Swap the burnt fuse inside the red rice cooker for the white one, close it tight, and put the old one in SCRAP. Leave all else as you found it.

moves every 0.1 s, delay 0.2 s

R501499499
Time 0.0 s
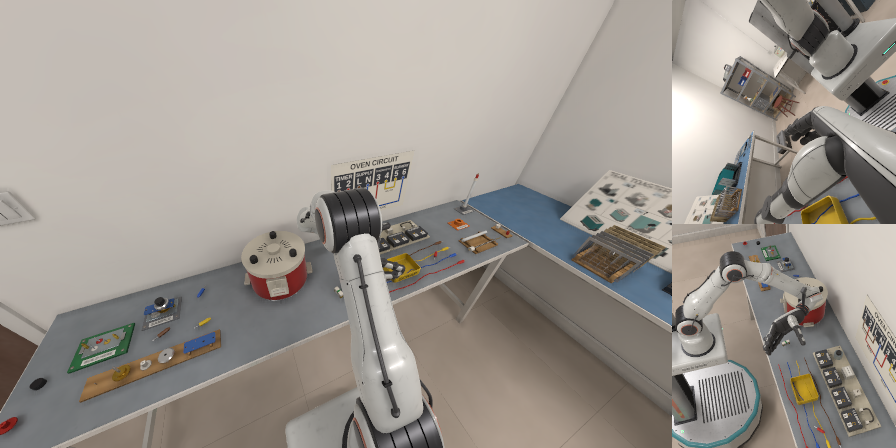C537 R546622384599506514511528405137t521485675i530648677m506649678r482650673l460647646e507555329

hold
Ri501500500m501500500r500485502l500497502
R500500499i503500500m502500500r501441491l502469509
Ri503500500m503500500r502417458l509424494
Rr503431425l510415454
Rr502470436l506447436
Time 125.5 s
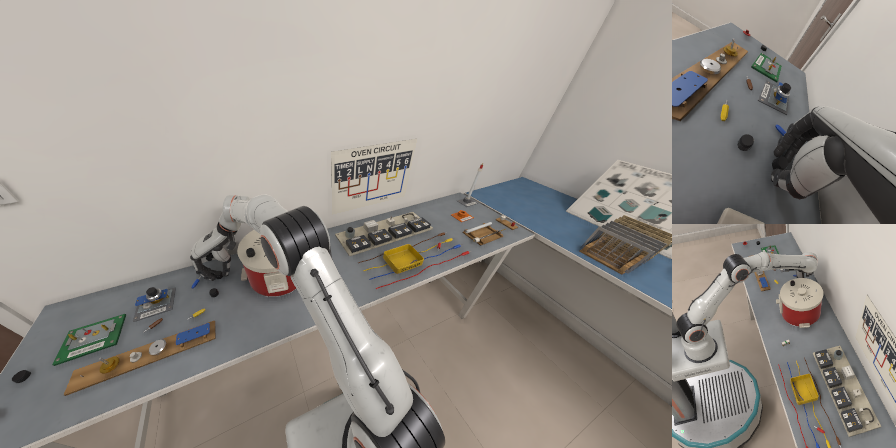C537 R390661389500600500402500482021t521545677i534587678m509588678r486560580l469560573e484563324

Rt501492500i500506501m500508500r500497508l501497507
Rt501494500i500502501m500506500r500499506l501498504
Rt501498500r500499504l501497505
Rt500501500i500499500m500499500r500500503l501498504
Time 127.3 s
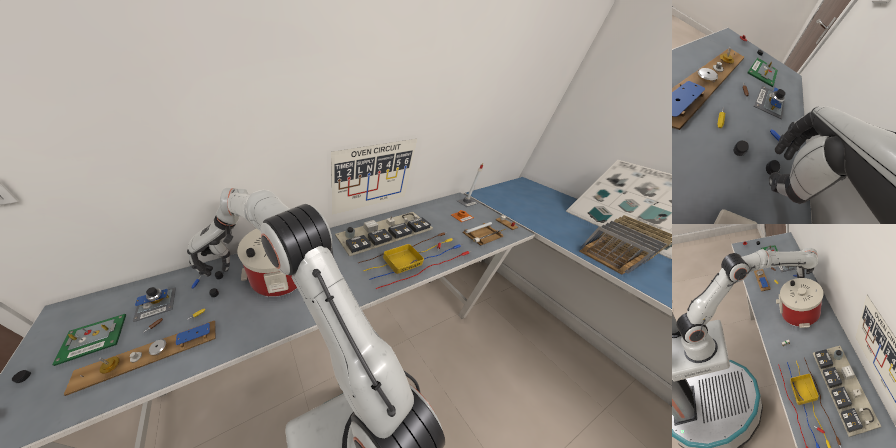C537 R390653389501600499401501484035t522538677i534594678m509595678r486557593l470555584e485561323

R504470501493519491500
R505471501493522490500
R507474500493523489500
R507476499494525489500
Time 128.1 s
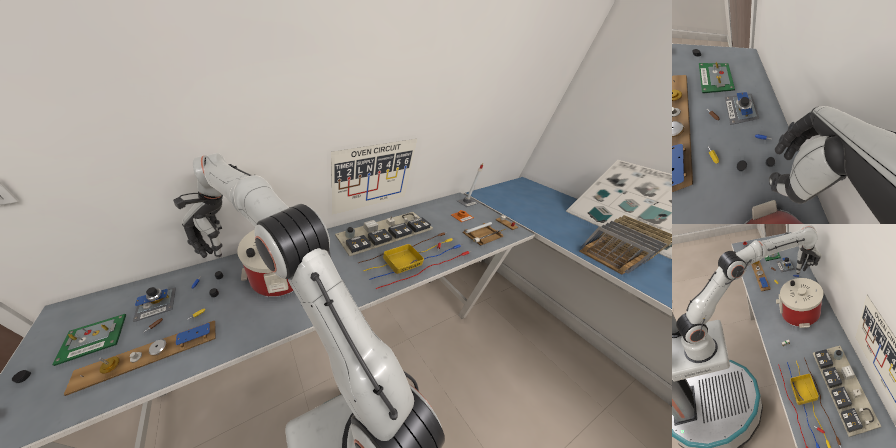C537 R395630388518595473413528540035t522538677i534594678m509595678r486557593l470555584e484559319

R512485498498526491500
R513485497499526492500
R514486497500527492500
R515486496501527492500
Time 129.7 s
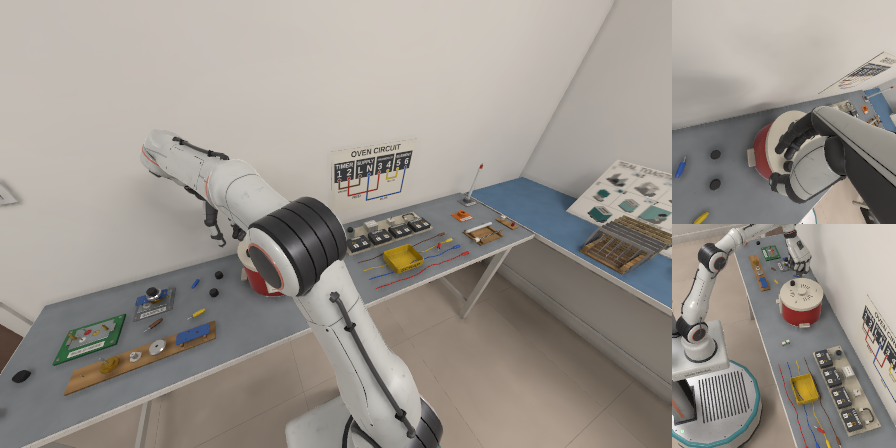C537 R419611382493597476553524581035t522538677i534594678m509595678r486557593l470555584e490545302

R521504491509517493500
R517507493507513494500
R514509494506510495500
R509510496503506497500
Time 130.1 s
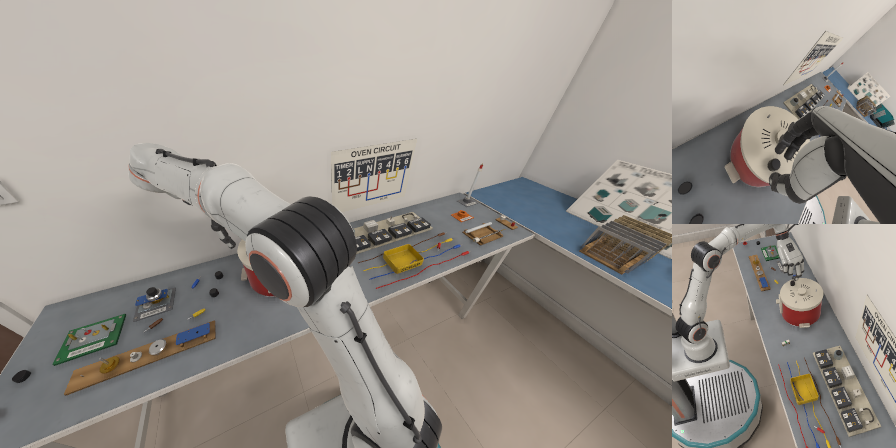C537 R429611379495600494577507563035t522538677i534594678m509595678r486557593l470555584e492542297

R504508498
R502505499499500499500
hold
hold
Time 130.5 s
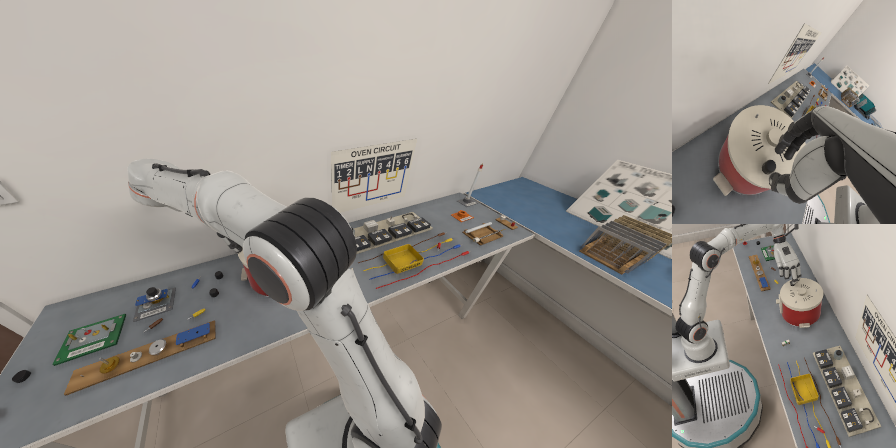C537 R432615378499600501584501555035t522538677i534594678m509595678r486557593l470555584e492542296

R501499499
hold
R500502501
R499505502
R499509503
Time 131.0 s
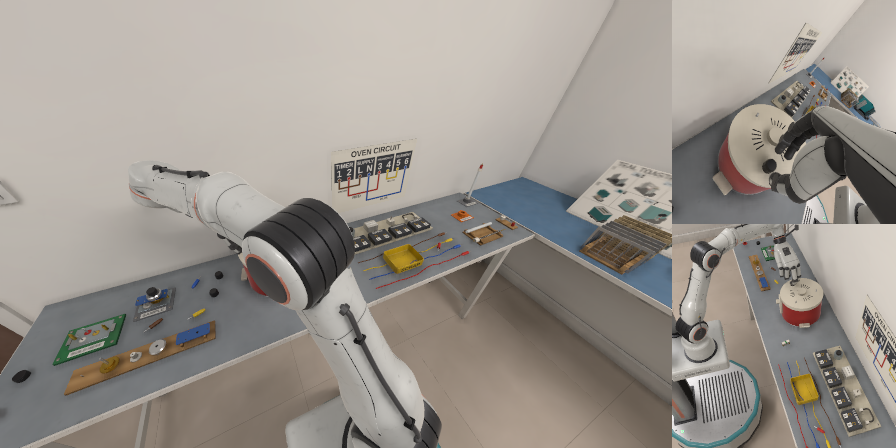C537 R432616378500600500583500555035t522538677i534594678m509595678r486557593l470555584e492542296

R499511503
R500511502
R501509500
R501506500
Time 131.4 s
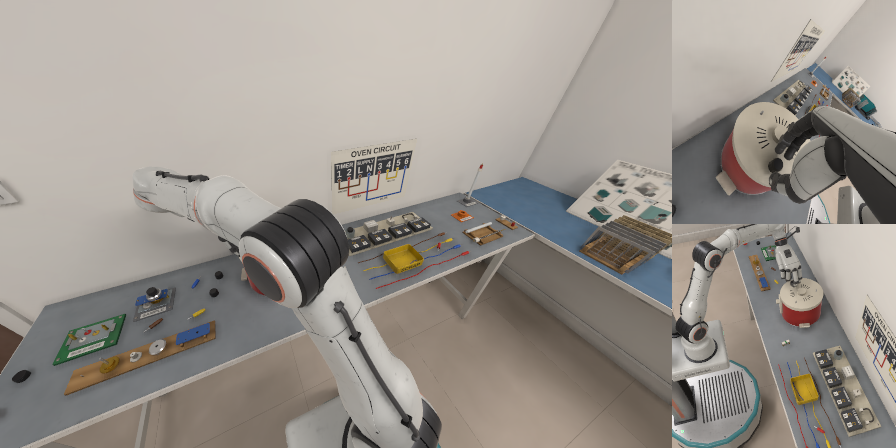C537 R431621380500600500583500555035t522538677i534594678m509595678r486557593l470555584e490543298

R501503500
hold
R502499499
Rt500503500i500496500m500497500
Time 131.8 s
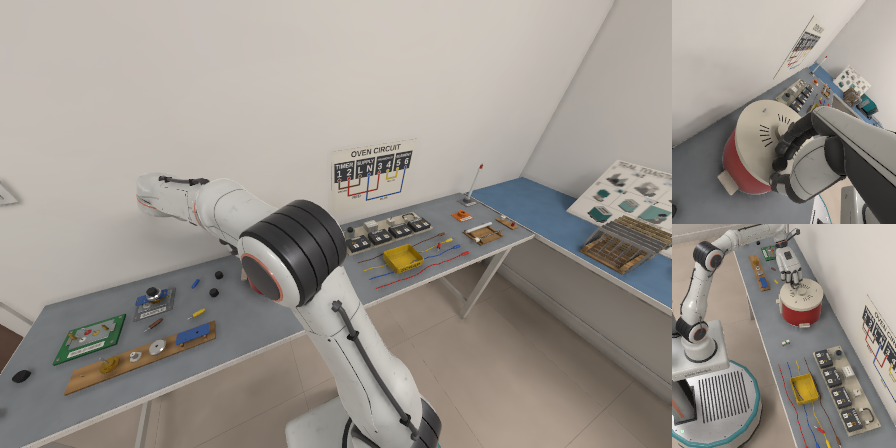C537 R431623380500600500583500555035t522538677i534594678m509595678r486557593l470555584e490544298

Rt500505500i500494500m500495500
Rt500505500i500494500m500495500
Rt500504500i500494500m500495500
Rt500504500i500494500m500495500
Rt500504500i500498500m500495500
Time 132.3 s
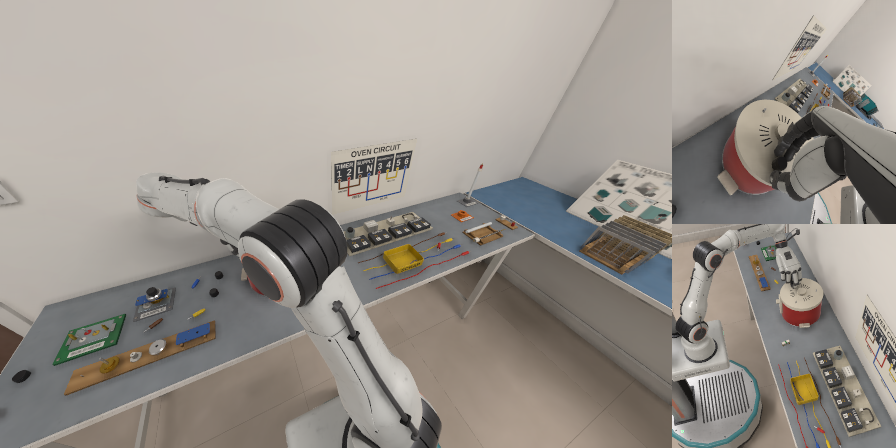C537 R431623380500600500583500555026t522543677i534588678m509590678r486557593l470555584e490544298

Rt500504500i499499499m500499500
Rt500510497i498492497m499495497r500500499l501501499
Rt501520494i498486496m499490496r500500496l501501496
Rt502521492i498485495m499489495
Rt502521493m500489496r500500496l501501496
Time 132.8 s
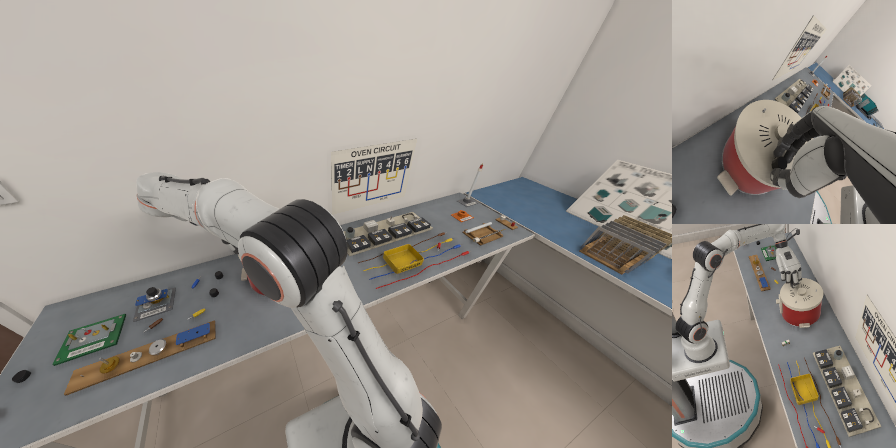C537 R431623380500600500583500555019t522546677i534586678m509587678r486557593l470555584e490544298

Rt502522493i497486496r500500496l501501497
Rt502523493i497486496m500489496r500500496l501501497
Rt502523492r500501496l500501497
Rm499489495r500501496l500500497
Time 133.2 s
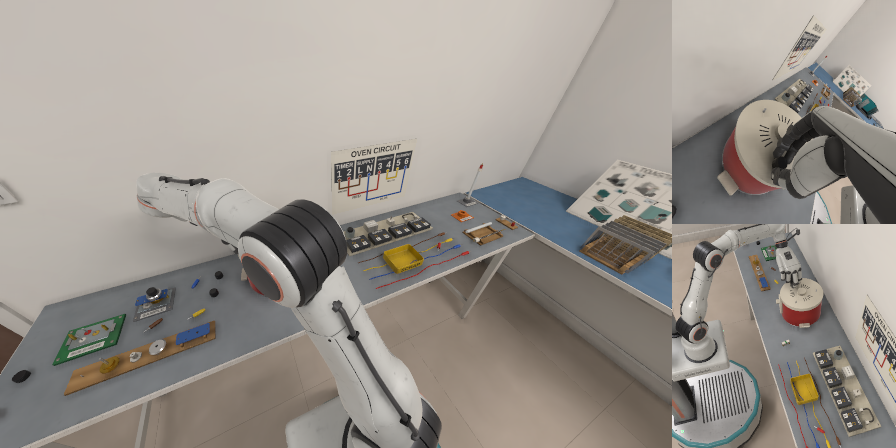C537 R431623380500600500583500555016t522547676i535584678m509585678r486557588l470557579e490544298

Rr499501496l500501497
R501499499500500500500t502525492i497485495m499488495r499501496l500501497
Rt502526491
Rr500502498l500501498
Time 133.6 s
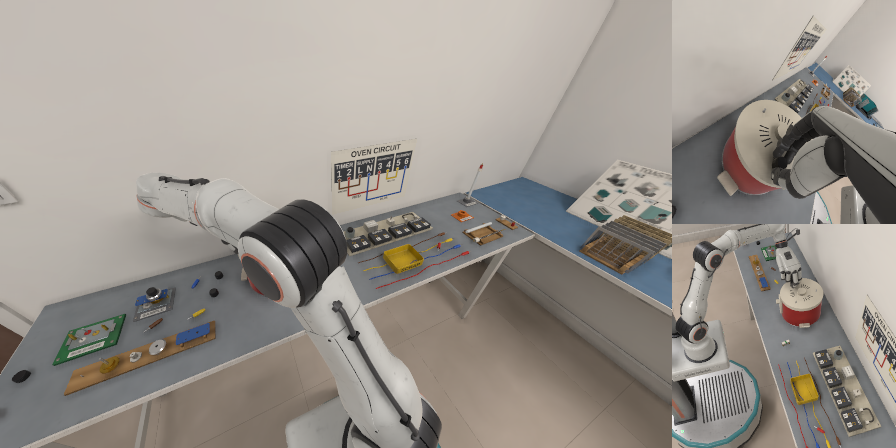C537 R431623380500600500583500555016t522547676i535584679m509585678r486558582l470558574e489544298

Rt503529490i496483494m500486494l500501499
R501500499t503531488i495483493m500485493r500502499
R501501499500499500500
R501502499500497500500
R502502498500494500500
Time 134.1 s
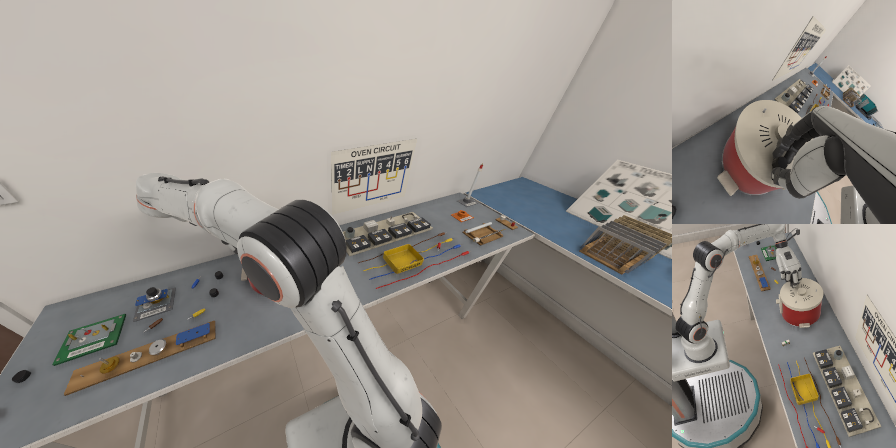C537 R431623380500600500583500556016t521548676i534583678m509585678r486560580l469560572e489544298

R502503499500490501500
R502503499499486501500
R502503499499482500500
R501503499500481500500
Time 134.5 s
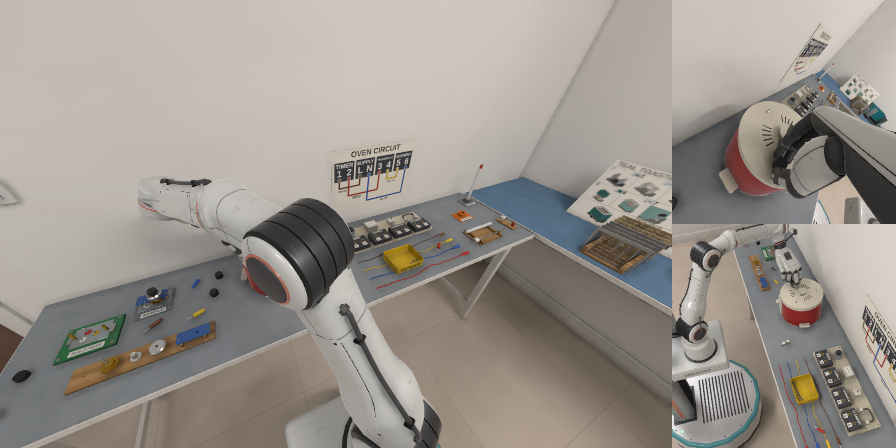C537 R431623380500600500575500567016t522547676i534584678m509585677r486561580l469560572e493541295

R502503498500481500500
R502503499500481500500
R502503499499480500500
R502503499499479501500
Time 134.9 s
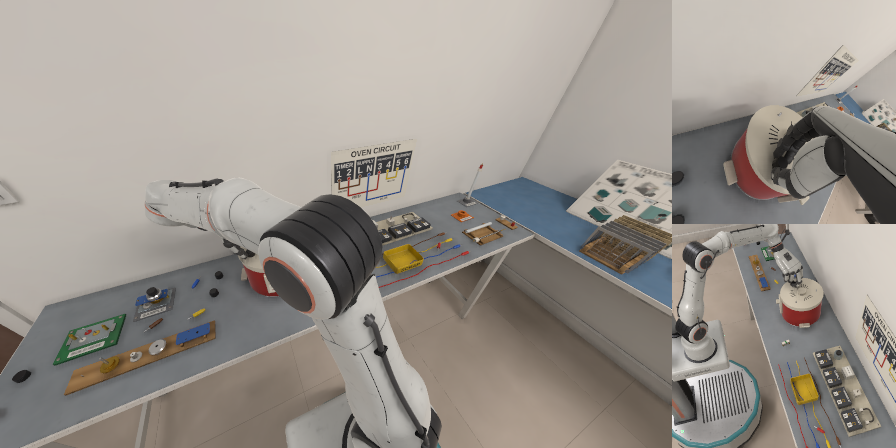C537 R431623380500600500553499585016t522547676i534584678m509585677r486561580l469560572e500537291

R502503499500479501500
R503503499500480500500
R502503499500488500500
hold
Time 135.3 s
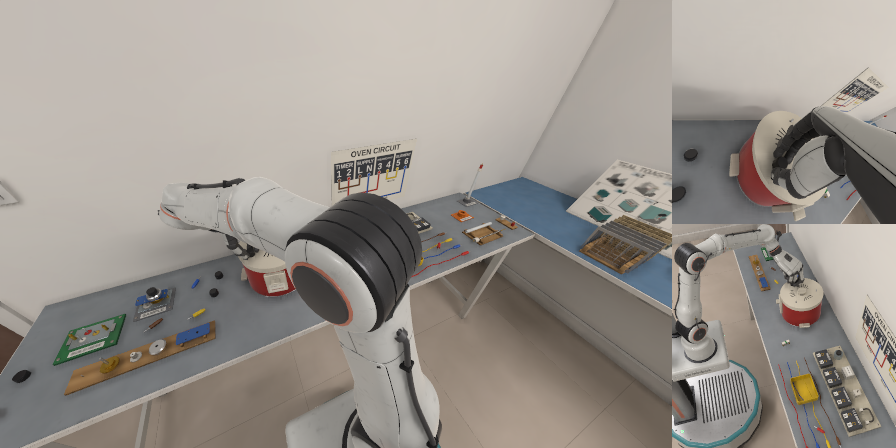C537 R431623380500600500528500596016t522547676i534584678m509585677r486561580l469560572e506535287

hold
R502501499499491500500t502528490i497484495m499487495
R502499499499482500500t501525491i498485495m499489495r499501499
R503499500499472500500t501520493i498487496m500491496l500500499
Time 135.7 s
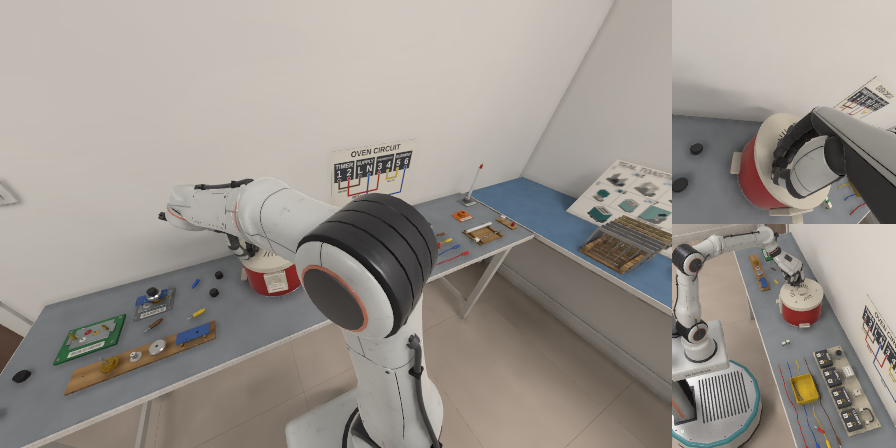C537 R431623380500600501521499598016t522547676i534584678m509585677r486561580l469560572e508534285

R503499500500466501500t500515496i498490497m500493498
R503499499500466501500
R503499499500470501500m500493497l501500500
R503500500499474501500
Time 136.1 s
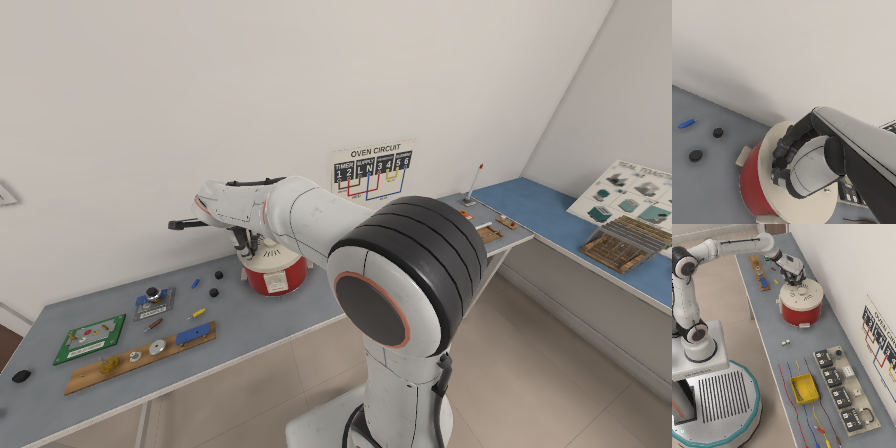C537 R431622380500600500478500598017t522547676i535584679m509585678r485561579l468560572e515532281

R503500500499476501500
R503500500500477501500
R502500500500478501500
R502500500499478501500
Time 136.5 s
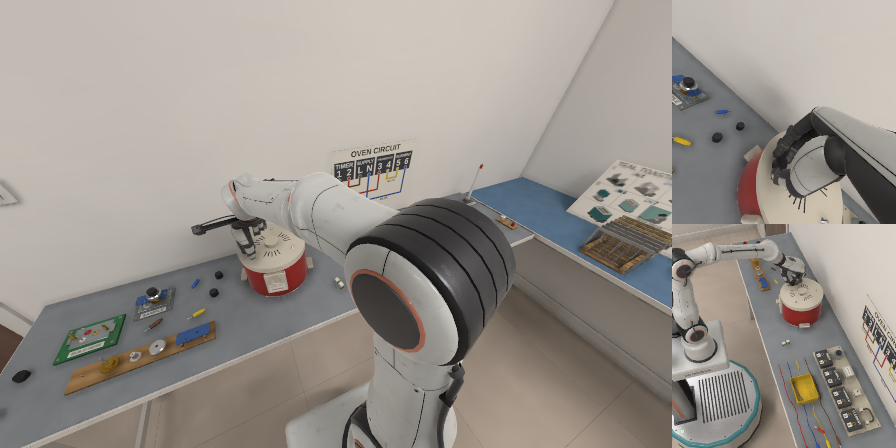C537 R431622380501600500442501582017t522547677i535584679m509585678r485561579l469560572e519532280

R502500500499477501500
R502500500499476501500
R502500500499475501500
R502499500500473501500
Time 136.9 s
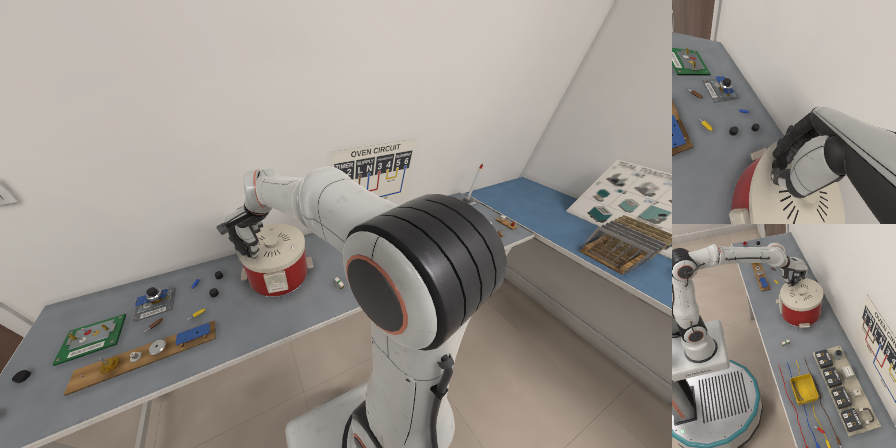C537 R431622380501600500416500554017t522547677i535584679m509585678r485561579l469560572e518532284

R502499500500471501500
R502499500499467501500
R502499501498463501500
R501499501499461500500
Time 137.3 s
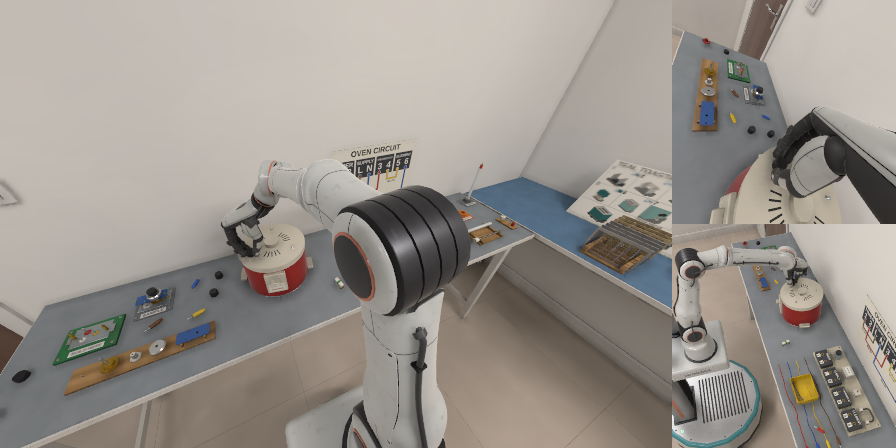C537 R432622380500600501401500514017t521547677i535584679m509586678r485561579l469560572e514535293

R501499501499462500500
R501499501499461500500
R501499501498462500500
R500499501499466500500
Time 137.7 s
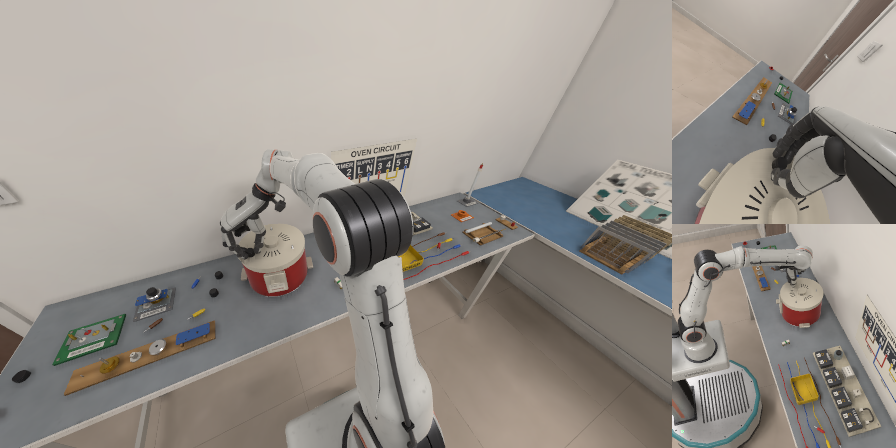C537 R432622380500600501410500457017t521547677i535583679m509585678r485561579l469560572e507541308

R500499501499475500500t501515495
R500499501499485499500t500507498i499495499m500497499
R500499501499494499500t499500500i499500500m500501500l500500501
Rt499499500i500501500l500500501
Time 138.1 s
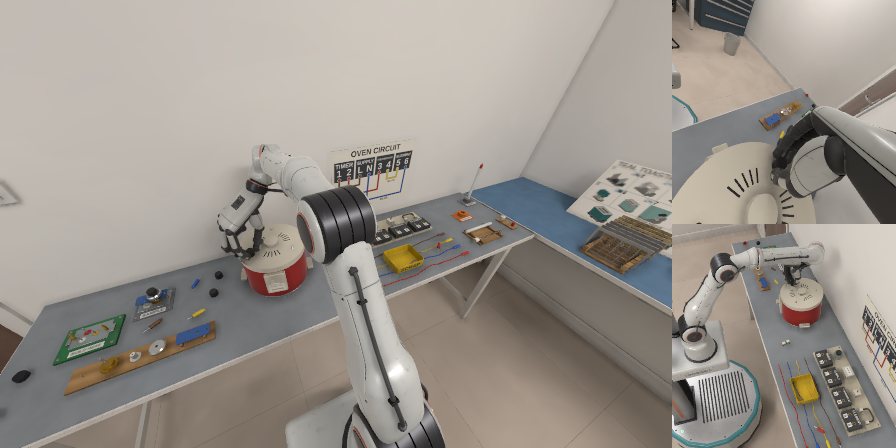C537 R432623380499600500433500426017t522546677i535584679m509585678r485561579l469560572e501549318

R501499500500502500500t499499500i500501500m500502500l501500500
R501499500500507500500t499498500i500502500m500502500l501500500
R502499500500514499500t499497500i500503500m500504500
R502499499500522500500t499493500i499510499m500507500r500500504l500500503
